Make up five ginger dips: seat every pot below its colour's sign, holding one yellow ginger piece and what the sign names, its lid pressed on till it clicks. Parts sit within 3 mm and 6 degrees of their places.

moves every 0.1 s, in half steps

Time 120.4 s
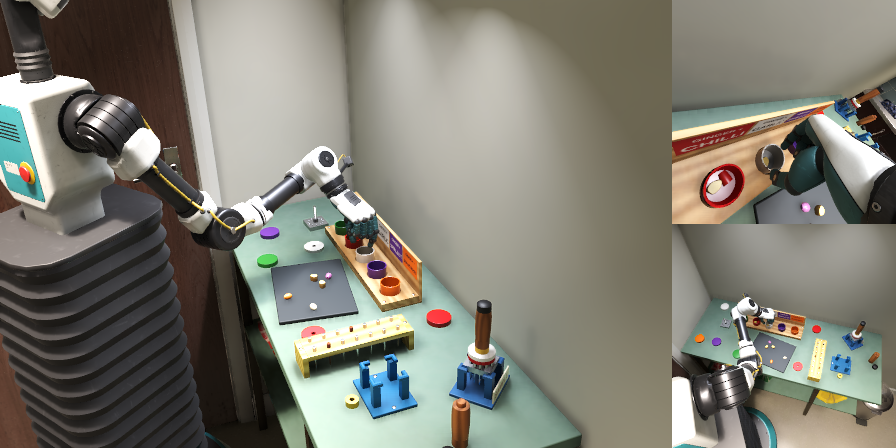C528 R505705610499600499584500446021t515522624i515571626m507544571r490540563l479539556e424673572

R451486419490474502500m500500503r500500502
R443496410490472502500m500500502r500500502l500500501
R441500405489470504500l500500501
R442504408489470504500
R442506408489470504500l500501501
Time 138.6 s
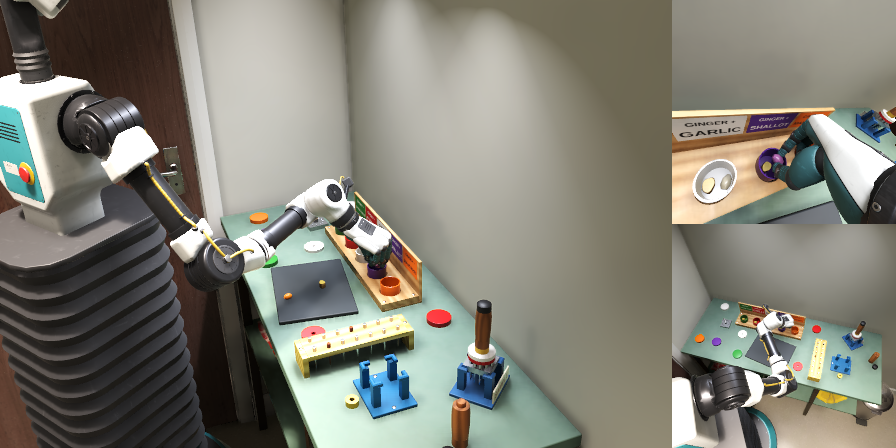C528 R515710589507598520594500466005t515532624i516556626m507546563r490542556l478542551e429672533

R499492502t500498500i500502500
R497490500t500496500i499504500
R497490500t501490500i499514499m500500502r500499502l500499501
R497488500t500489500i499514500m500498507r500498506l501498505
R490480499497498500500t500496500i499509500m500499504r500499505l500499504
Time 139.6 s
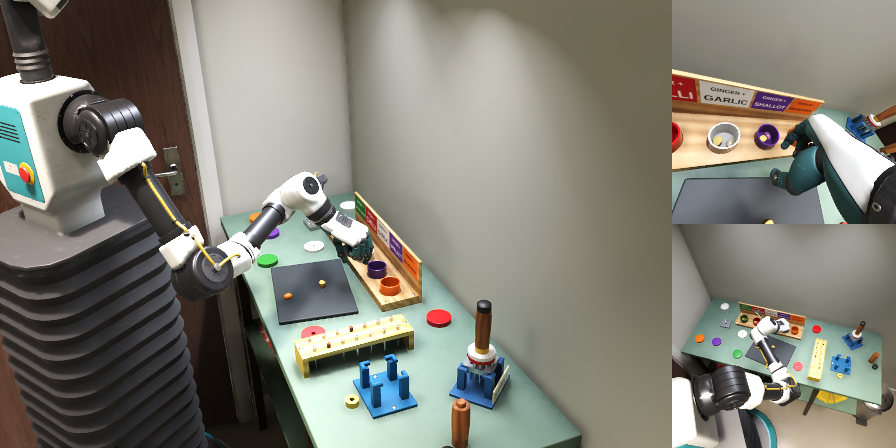C528 R501705587504599512597499476020t515523624i515572625m506544573r490541563l479539559e424673526

R401516487483480504500r500500502
R408522487485480505500r500500502
R433526493489484504500
R456528496490488502500
R479518500
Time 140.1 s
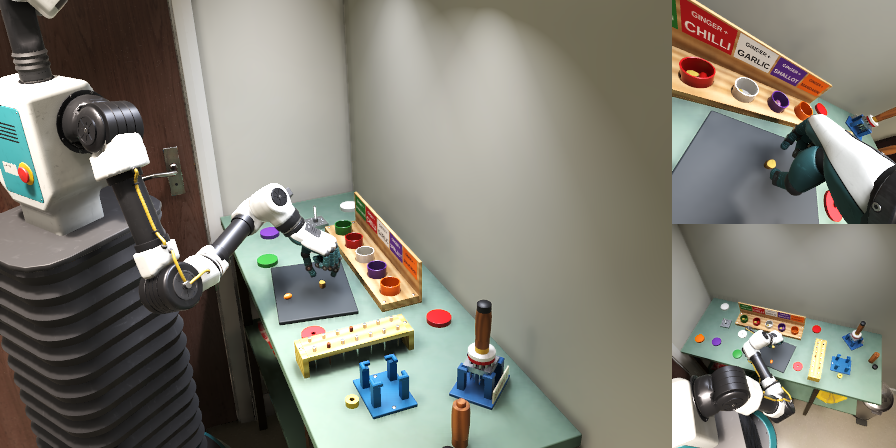C528 R482711584501600501600499490020t515523624i515571625m506544573r490541565l479539559e409678522

hold
Rm500500501
hold
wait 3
R499498504
hold
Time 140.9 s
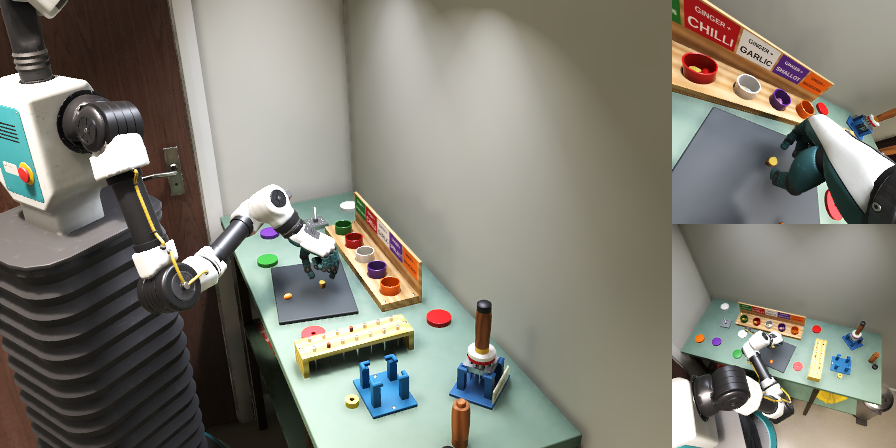C528 R481712584500600500600500491020t515523624i515571625m506544574r490541565l479539559e408678523

hold
hold
R500518500t500504500i500495500
R498536499
R497534500t500504500i500495500
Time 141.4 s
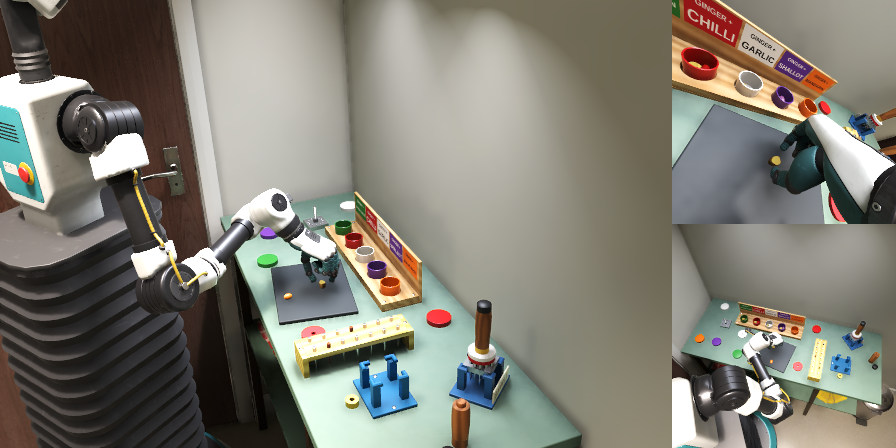C528 R481714584500600500600500491017t515525624i515569626m506544574r490541565l479539559e406679523

R499516502t500504500i500495500
R500504503i500495500
Rt500504500i500495500
Rt500504500i500494500
Ri501493499
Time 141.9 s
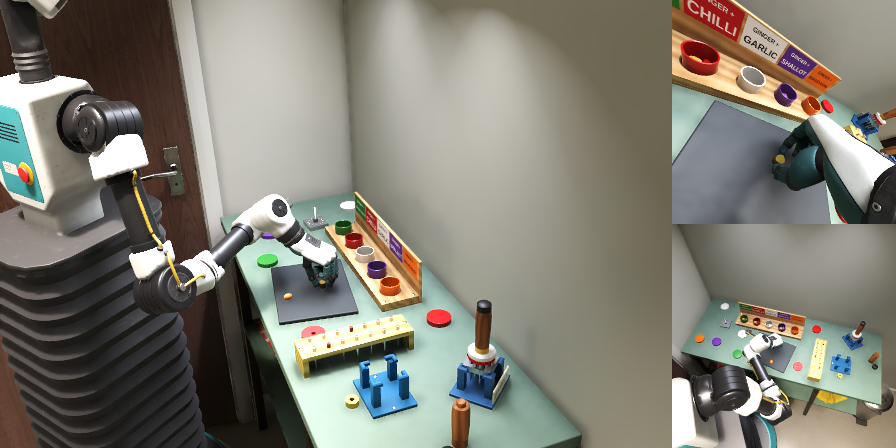C528 R481718584501600500600499491007t515531624i515563626m506544574r490541565l479539559e406679524

Rt500504500i501493499
Rt500504500i501494500
Rt500501500i500498500
Rt500505498i501494497m500500499r500500499
Rt501509497i502490496m500500497r500500497l500500498
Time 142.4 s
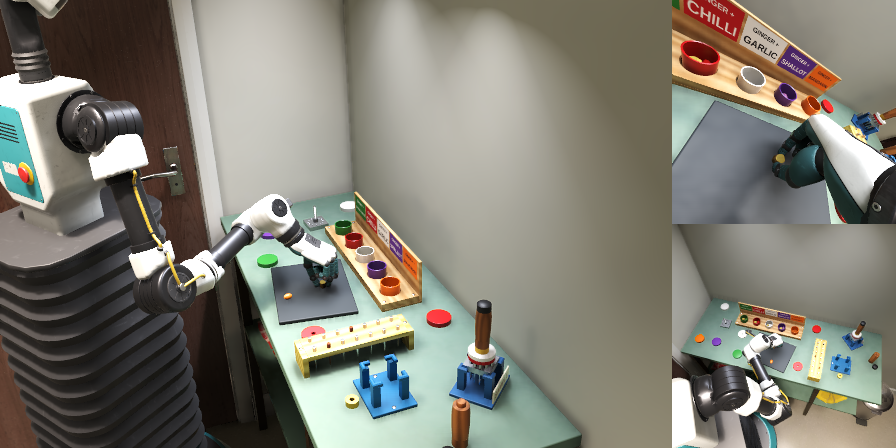C528 R481718584501600500600499491003t515533624i516558626m506544574r490541565l479539559e406679523

R497496500t501511497i502489496l501500497
R497486500t501511497m500500497r500500497
R507472501500504500500t501511497m500500497r500500497l501501497
R521460497500512500500m500500497
R546456492500520500500m500500497r500500497l500500498
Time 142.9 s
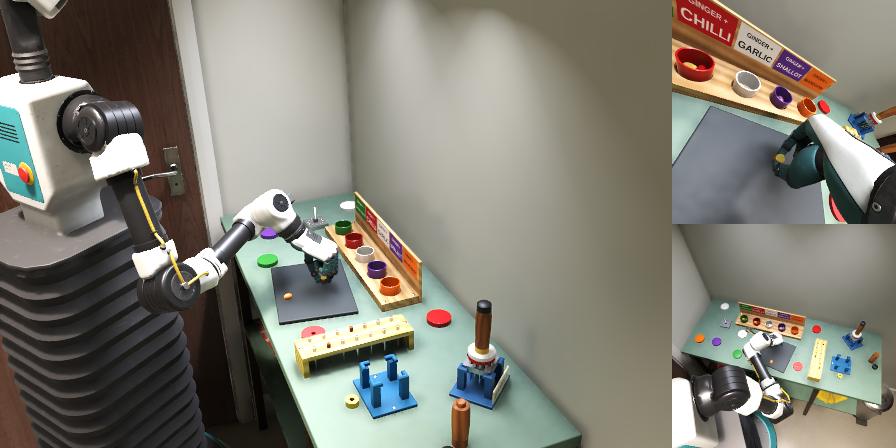C528 R483714583500600500599500488002t515534624i516557625m506544569r490541561l480539555e409678523

R571460484500528500500m500500497l500500498
R592466481500534500500m500500497r500501497l500500498
R600470478500536500500
R602476476500536500500m500500497l500501499
R599482476498536499500r499501498l500501499
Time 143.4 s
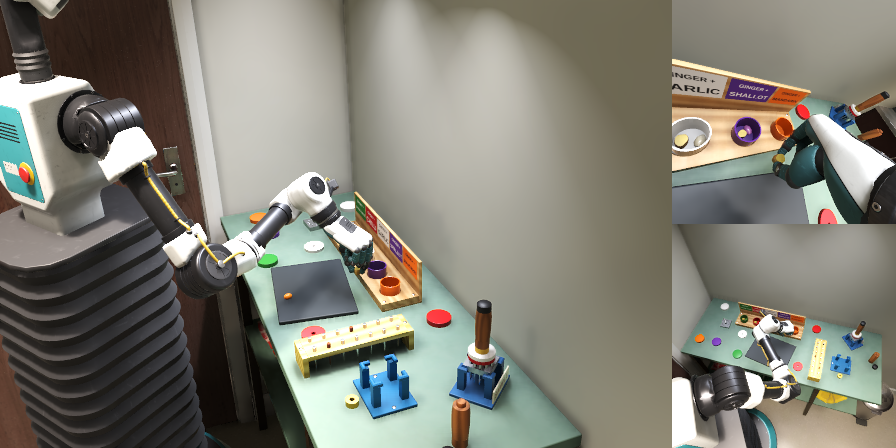C528 R505706578500600501592501461002t515534624i516557625m506544565r490541557l479540552e428671528

R588492480498534499500
R568504485498526499500m500501498r499501499l500501499
R543516489498518499500
R518522494
R503516500
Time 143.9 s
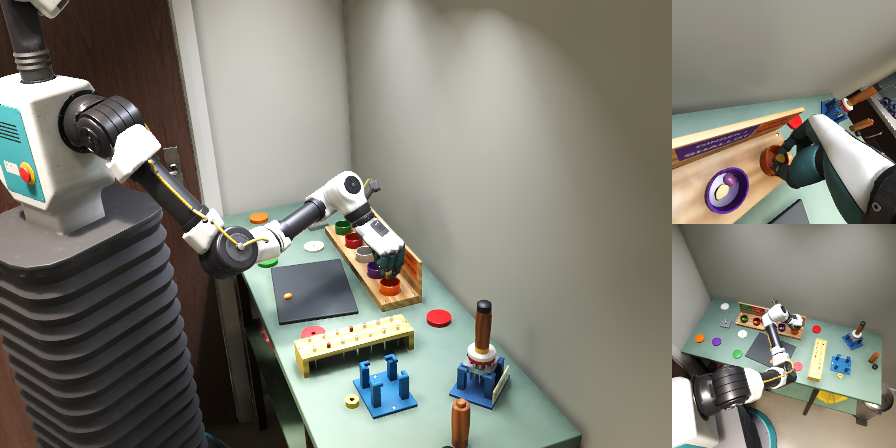C528 R521708574500600500582500443003t515534624i516557625m506545563r490542556l478541551e436668539

R496506502
R496500502
hold
R497498500500502500500
hold
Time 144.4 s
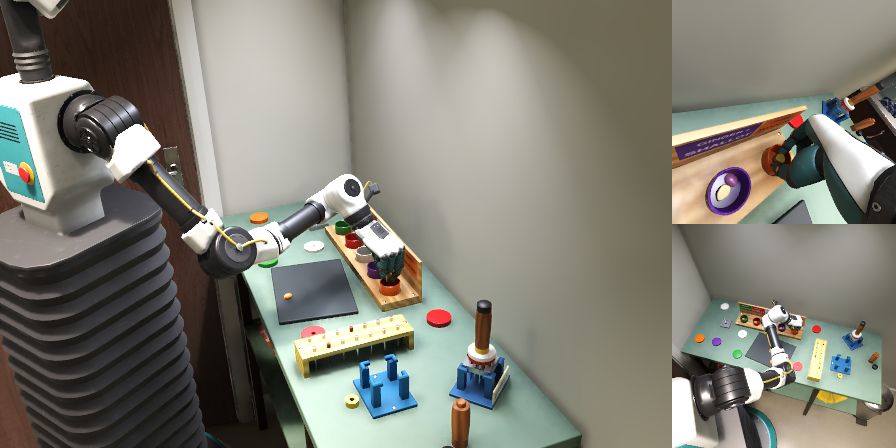C528 R520709574500600500582500443003t515534624i516557625m506545562r490542556l478541551e435669539

R499498502500500500500
Rt501508498i501492498
R497496500t500503499i500497499
R498494499t500499500i500501500
Rt500497500i500503500
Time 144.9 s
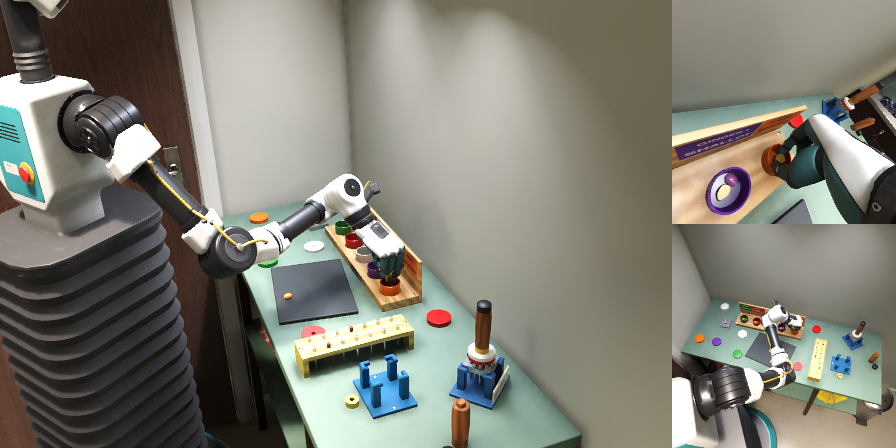C528 R520709574500600500582500443004t515533624i516558626m506545562r490542556l478541551e436669539

R499492502t500495500i500505500
R497490503t500489500i499513500m500499505r500500503l500500503
R496486502t500492500i499510500m500499504r500499504l500499503
R487480500500498500500m500499507r500498507l500499504
R472474499500494500500m500500504l501499504
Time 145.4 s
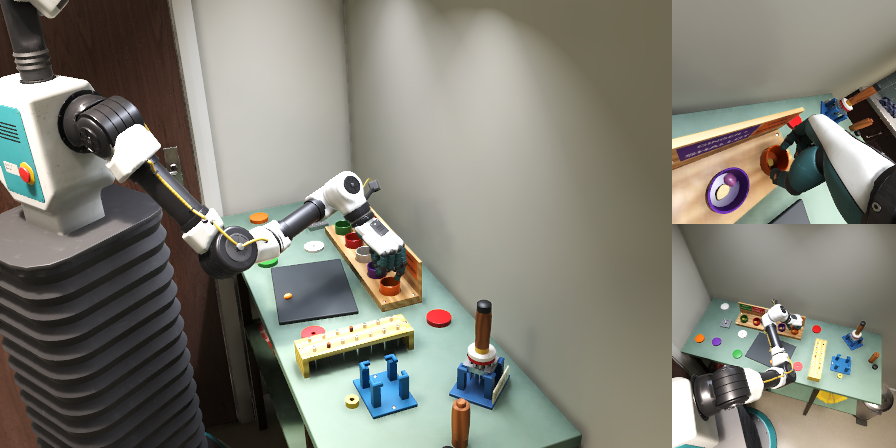C528 R520707574500600500582500443019t515523624i515570626m506544567r490541560l478540554e436668538

R444476497500490500500m500500503r500500503
R417482495500486500500m500500502r500500502
R396492496500484500500m500500502r500500502l500500502
R388498496500484500500m500500502
R386502498502482501500m500500502
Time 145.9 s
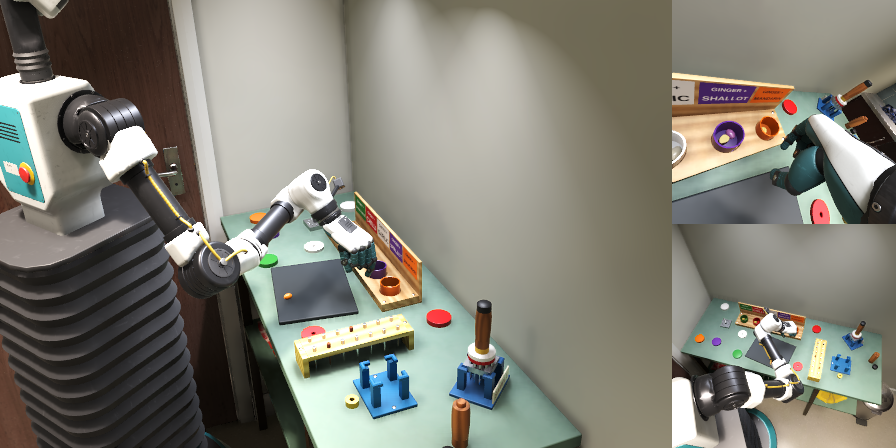C528 R500704573501600500588499453020t515523624i515571626m506544571r490541565l478540558e427670523

R386506498500482503500m500500502r500500501
R389508498499482502500m500500502
R389512498499482502500l501499501
R393516499500482500500
R399522498502484501500
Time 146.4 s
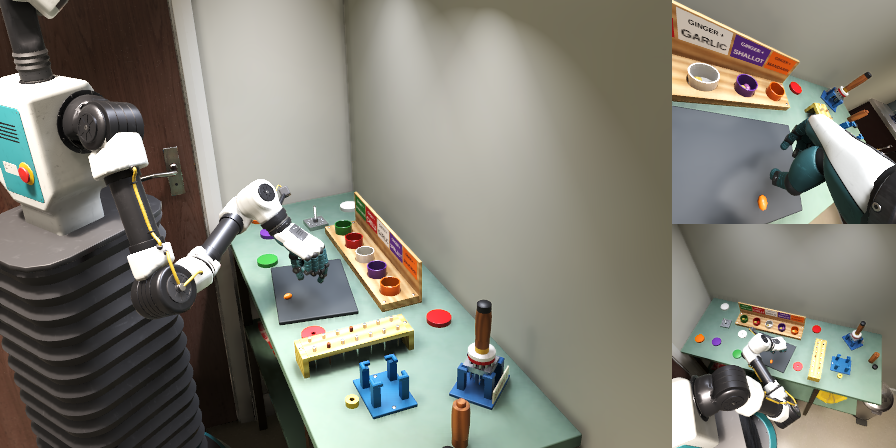C528 R472707572500600500595500467020t515523624i515571626m506544574r490541566l479539560e404676515

R422526499500488500500
R449526501500490500500
R476518503
hold
hold
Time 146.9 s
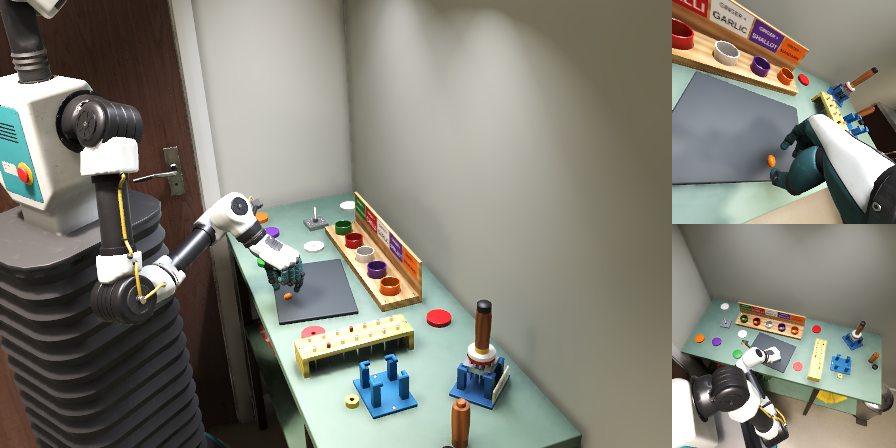C528 R460712572501600500597499474020t515523624i515571626m506544574r490540566l479539560e388678515

hold
hold
R499516504t500505500i500494500
R500532506
R499532504499500502500i500494500
